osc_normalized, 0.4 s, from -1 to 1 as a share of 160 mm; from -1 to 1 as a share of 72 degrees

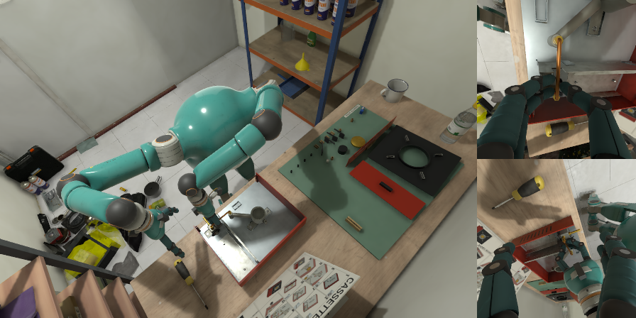R 364 -333 201, 7 25 -96, -98 20 -1, 126, tips 0 -75 145, 12 74 147, -12 74 147. L 355 -211 84, 23 4 -97, 96 18 23, 7, tips 0 14 145, 12 -10 147, -12 -10 147. Base. Camera 727 -192 972, -52 18 -83, 51 85 -13

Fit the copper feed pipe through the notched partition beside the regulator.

[0.000, 0.000, 0.000, 0.000, 0.000, 0.000, -1.00, 0.000, 0.000, 0.000, 0.000, 0.000, 0.000, 0.000, 0.000, 0.000, -0.006, -0.004, 0.043, 0.001, 0.010, 0.000, 0.84, 0.000, 0.000, 0.000, 0.000, -0.017, 0.000, 0.000, -0.018, 0.000, 0.000, 0.000, 0.000]
